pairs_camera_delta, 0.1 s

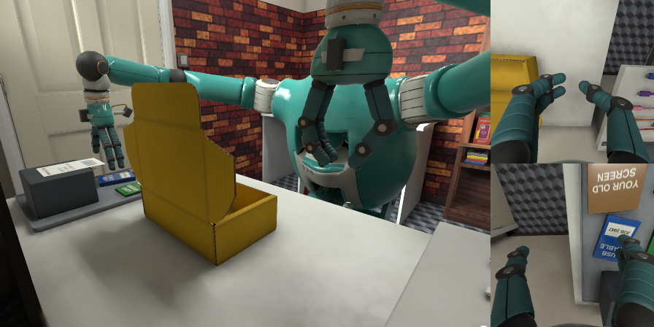R -388 -21 747, -6 93 37, 71 30 -64, 126, tips 0 -76 145, 12 75 146, -12 75 146. L 123 -11 343, 2 96 29, 72 19 -67, 19, tips 0 19 145, 12 -18 146, -12 -18 147. Base. Camera 252, -2 -96 -30

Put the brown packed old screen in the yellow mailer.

R: position x=+0 y=+3 z=+1 rotation rx=+0.0 ry=-0.2 rz=+0.0 thumb thumb_x=+0 thumb_y=+0 thumb_z=+0 index index_x=+0 index_y=+0 index_z=+0 middle middle_x=+0 middle_y=+0 middle_z=+0 | L: position x=+0 y=+1 z=+0 grip=-1 thumb thumb_x=+0 thumb_y=+0 thumb_z=+0 index index_x=+0 index_y=+0 index_z=+0 middle middle_x=+0 middle_y=+0 middle_z=+0 | base forward=+0 left=+0 turn_left=+0.0
